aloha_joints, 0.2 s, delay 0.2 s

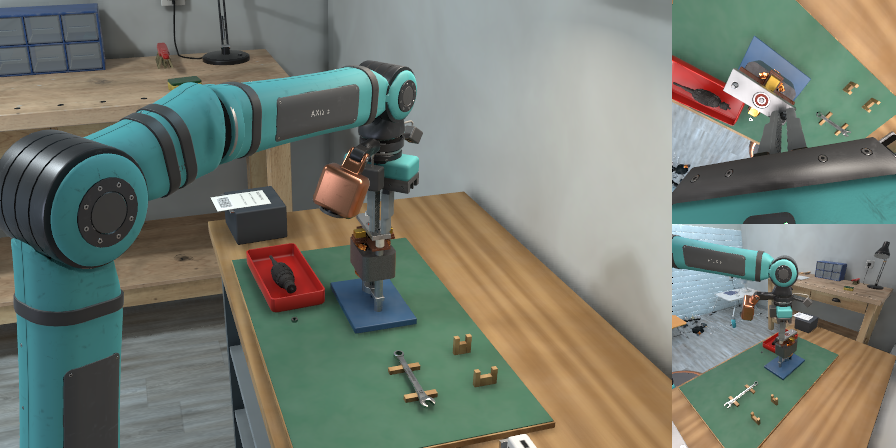R joints -39 4 93 0 83 169, 557 401 189, 0 0 -100, 76 -65 0, 9. Camera 218 -686 728, 21 88 -43, 97 -24 -1
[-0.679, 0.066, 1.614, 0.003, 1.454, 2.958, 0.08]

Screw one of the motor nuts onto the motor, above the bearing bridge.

[-0.680, 0.066, 1.613, -0.005, 1.459, 2.384, 0.22]
